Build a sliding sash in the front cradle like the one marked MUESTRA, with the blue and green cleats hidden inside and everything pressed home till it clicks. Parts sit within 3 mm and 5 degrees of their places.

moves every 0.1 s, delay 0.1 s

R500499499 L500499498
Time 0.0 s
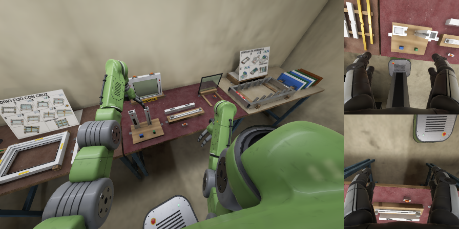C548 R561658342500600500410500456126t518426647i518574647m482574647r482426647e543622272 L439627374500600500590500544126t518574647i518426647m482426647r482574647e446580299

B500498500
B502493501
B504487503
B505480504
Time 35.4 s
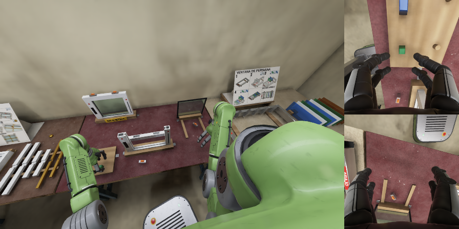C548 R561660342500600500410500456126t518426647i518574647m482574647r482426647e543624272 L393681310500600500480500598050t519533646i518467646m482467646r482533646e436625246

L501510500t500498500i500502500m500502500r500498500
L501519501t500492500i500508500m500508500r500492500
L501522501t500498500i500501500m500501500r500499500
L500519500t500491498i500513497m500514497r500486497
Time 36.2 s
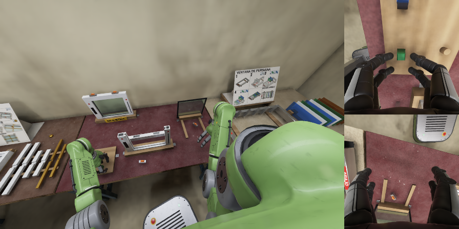C548 R561660342500600500410500456126t518426647i518574647m482574647r482426647e543624272 L394690311500600500480500598035t519525646i518475646m482475646r482524646e436628246

Lt500498500i500501500m500501500r500498500
Lt500495500i500503501m500503501r500497501
Li500501502m500500502r500499502
Lt500496501m500503501
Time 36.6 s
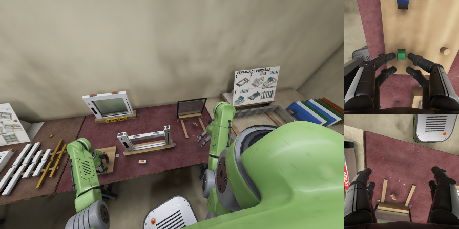C548 R561660342500600500410500456126t518426647i518574647m482574647r482426647e543624272 L394690311500600500480500598022t519518646i518480647m482481647r482518647e436629246

Lt500495500i500505500m500505500r500495500
Lt500495500i500505500m500505500r500495500
Lt500494500i500505500m500505500r500495500
Lt500498499i500503499m500502499r500498499
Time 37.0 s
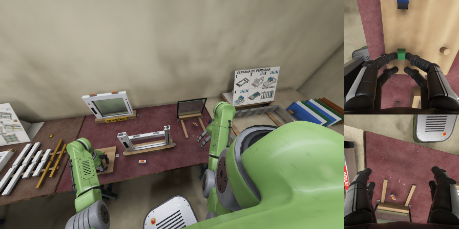C548 R561660342500600500410500456126t518426647i518574647m482574647r482426647e543624272 L394690311500600500480500598014t519514647i518484647m482486647r482512647e436629246

Lt500486493i500521490m500518491r500482491
Lt500476487i500535480m500531481r500469481
Lt500475486i500537478m500530481r500470481
Lt500475486m500527483
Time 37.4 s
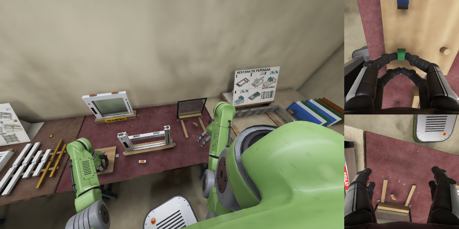C548 R561660342500600500410500456126t518426647i518574647m482574647r482426647e543624272 L394690311500600500480500598011t519512646i518485646m482494643r482504643e436629246

Lm500526484r500474483
hold
hold
L501484500
L503468501
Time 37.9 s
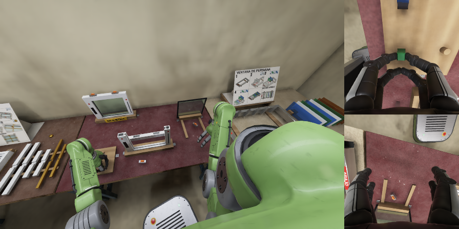C548 R561660342500600500410500456126t518426647i518574647m482574647r482426647e543624272 L394688311500600500480500598011t519512646i518485646m482495643r482504643e436628246

L507456506
L512451510499501500500
L516448515
L519448518
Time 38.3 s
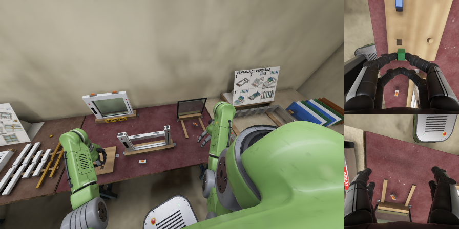C548 R561660342500600500410500456126t518426647i518574647m482574647r482426647e543624273 L398669315500600500481500598011t519512646i518485646m482495643r482504643e436620249

L520449519
L520449519
L520449519
L520449518
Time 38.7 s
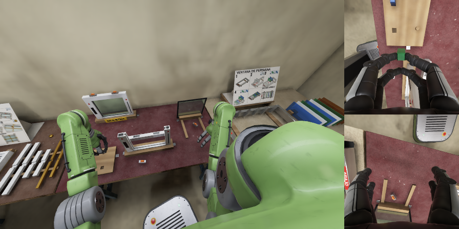C548 R561660342500600500410500456126t518426647i518574647m482574647r482426647e543624272 L406647324500600500481500598011t519512646i518485646m482495643r482504643e437608256

L523451519
L527454520
L534462520
L541471521
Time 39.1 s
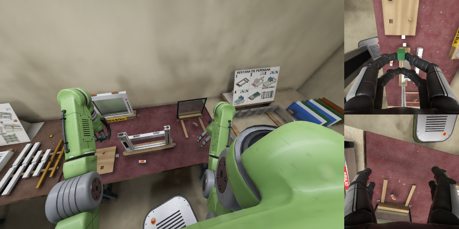C548 R561660342500600500410500456126t518426647i518574647m482574647r482426647e543624272 L416630331500600500481500598011t519512646i518485646m482495643r482504643e438596262

L547482521
L551490520
L552496519
L553499518e521496515
